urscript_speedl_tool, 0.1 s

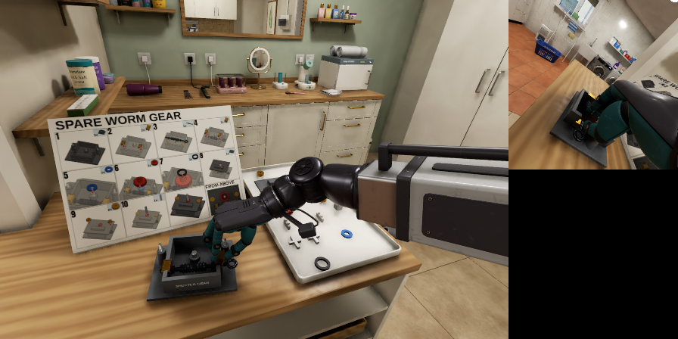R -51 396 351, -33 94 -8, -93 -34 -15, 11, tips 15 34 122, 23 61 122, 6 60 122, -8 28 64, -17 31 56. Base. Camera 1297, 2 50 87, 100 -4 0

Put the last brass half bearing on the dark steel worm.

speedl(in_tool([0.002, 0.022, 0.011, 0.31, -0.06, 0.08]), a=5)
rq_move(255)
set_thumb([-0.014, -0.010, 0.008])
set_index([0.000, 0.000, 0.000])
set_middle([0.000, 0.000, 0.000])
set_ring([0.000, 0.000, 0.000])
set_little([0.000, 0.000, 0.000])
set_base([0.000, 0.000, 0.00])
